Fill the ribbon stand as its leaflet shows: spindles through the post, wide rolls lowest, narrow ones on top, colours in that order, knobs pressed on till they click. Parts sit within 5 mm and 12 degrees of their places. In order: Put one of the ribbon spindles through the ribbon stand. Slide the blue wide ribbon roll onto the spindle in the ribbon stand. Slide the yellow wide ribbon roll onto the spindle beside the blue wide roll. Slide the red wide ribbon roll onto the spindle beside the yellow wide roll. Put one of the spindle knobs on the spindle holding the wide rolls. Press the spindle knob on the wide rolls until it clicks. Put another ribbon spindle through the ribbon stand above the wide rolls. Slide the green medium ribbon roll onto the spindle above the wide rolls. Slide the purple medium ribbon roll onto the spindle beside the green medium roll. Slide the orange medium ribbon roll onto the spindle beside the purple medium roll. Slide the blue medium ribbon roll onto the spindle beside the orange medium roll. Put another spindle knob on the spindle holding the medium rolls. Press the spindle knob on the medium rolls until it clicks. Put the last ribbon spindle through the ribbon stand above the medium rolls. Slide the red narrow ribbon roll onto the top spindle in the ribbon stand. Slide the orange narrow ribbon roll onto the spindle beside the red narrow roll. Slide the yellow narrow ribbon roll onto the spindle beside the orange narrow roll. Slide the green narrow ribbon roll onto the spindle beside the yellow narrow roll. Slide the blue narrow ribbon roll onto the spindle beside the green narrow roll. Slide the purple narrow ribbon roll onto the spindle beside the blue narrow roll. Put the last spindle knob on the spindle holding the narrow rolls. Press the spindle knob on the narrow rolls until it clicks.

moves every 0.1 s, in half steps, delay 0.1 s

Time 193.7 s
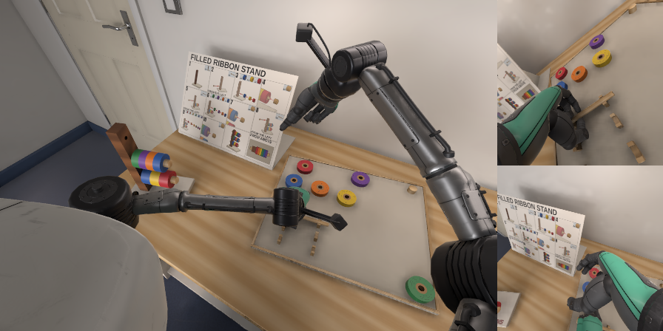C547 R523583370440580501543531585057t515511625i524583625m506583625r490540566l479539559e567569273 L528643339500600500461500408003t517467606i518440608m506457574r490460566l478461560e432586313

Li500506500
Lt500498500i500506499
Lt500500499i500502498
Lt501497497i501505496m500500498r500500498l501500498
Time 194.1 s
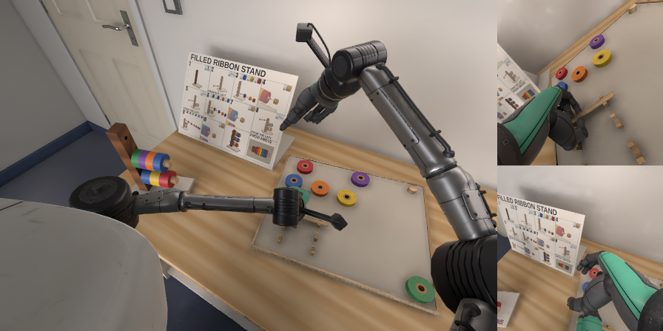C547 R523583370440580501543531585057t515511625i524583625m506583625r490540566l479539559e567569273 L528643339500600500461500408000t517465607i518444609m506457574r490460566l478461560e432586313

Lt501493496i502508495m501500497r500500497l501500497
R500498498502500498500 L500494500t501492496i502508495m500500497r500500497
R507500486504494494500 L500474498t501492497i502509496m500500497r500500497l501500497
R515502473505488488500 L498450500500498500500m500500497r500500497
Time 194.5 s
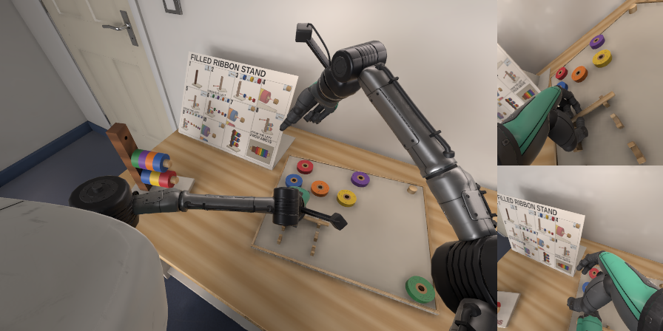C547 R524583370441581501542529586057t515511625i524583625m506583625r490540566l479539559e567569273 L528641339500600500461500408000t518465605i520445607m506457571r490460562l479461556e432585313

R524504457507480480500 L484428507t501492497m500500497r500500497l500500498
R529504447509476476500 L467420520m500500497r500500497l500500498
R531506441511474475500 L436438537500498500500m500500497l500500498e439470525
R527508441511472475500 L413462552m500500497r500499497l500499498e419480526
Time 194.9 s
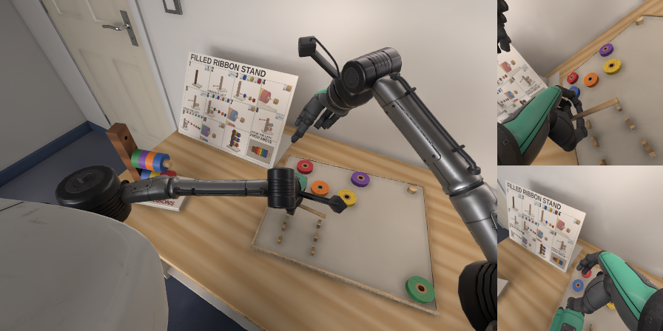C547 R530584360454589499532518593057t515511625i524583625m506583625r490540566l479539559e574570264 L522627342500600501462501408000t517464606i522446608m506457566r490460559l479461554e426580316

R517510443511472473500 L399480559500498500500e405490523
R503514446511472473500 L397484561500498500500i499509495m500499498l500499499e405494515
R482518449511472473500 L395486561r499499499l500499499e407494510
R462522452509472474500 L397484561498498502500
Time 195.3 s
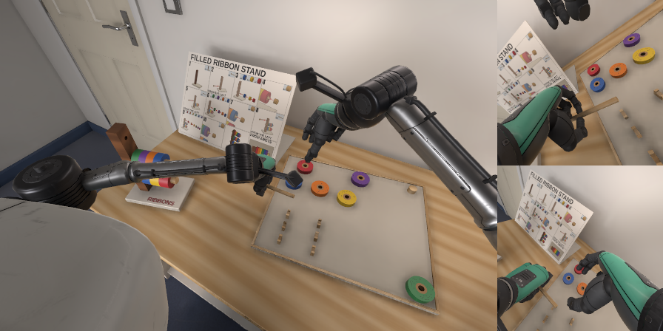C547 R532587350470596499518506598057t515511625i524583625m506583625r490540566l479539559e578571257 L504624353501600501463501407000t517465606i520446608m506456564r490459557l479460552e411578320

R436530459509472474500 L397484561498498502500
R414534466509472474500 L399482561500496500500t502491496m500499499r500498499l500499499
R397538475509474476500e484500531 L399480561e422490488
R389536481509478480500 L399478561500498500500e429486487
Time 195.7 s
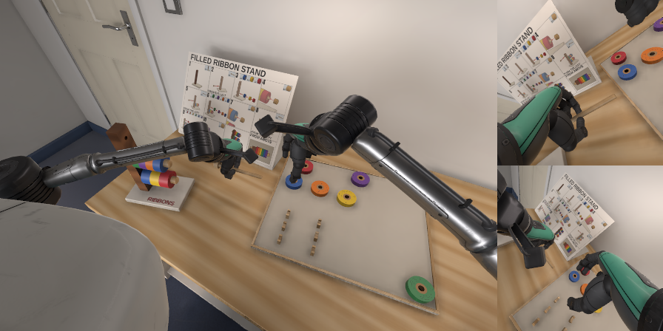C547 R516595342490600503497497600057t515511625i524583625m506583625r490540566l479539559e578572257 L481620367501600501465501406000t517465606i519446608m506455563r490457556l478458551e390577319

R385536484509480482500 L399474561
R385538484509482482500 L401474561498498502500
R387536487509482482500 L403470563500496500500
R387536487507480482500e441500571 L403470563500496500500
